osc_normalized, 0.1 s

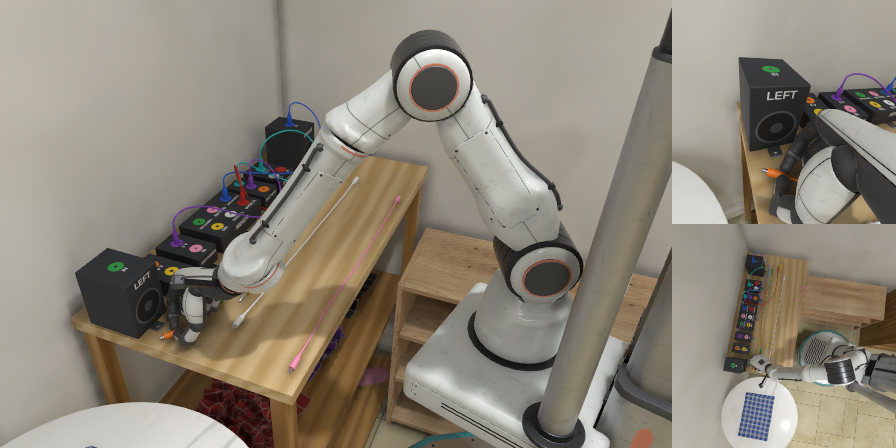R 611 331 840, 18 38 -91, 92 -40 2, 0, tips 25 52 154, 26 77 156, 9 63 89, -14 60 80, -31 59 72. Base. Camera -112 773 1620, 50 -67 -55, -80 -60 1

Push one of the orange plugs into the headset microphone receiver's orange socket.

[-0.024, -0.004, 0.004, -0.007, 0.009, 0.094, 1.00, 0.004, 0.013, -0.009, 0.006, -0.012, -0.007, 0.000, 0.000, 0.000, 0.001, 0.007, -0.004, 0.000, 0.000, 0.000, 0.000, 0.000, 0.000]
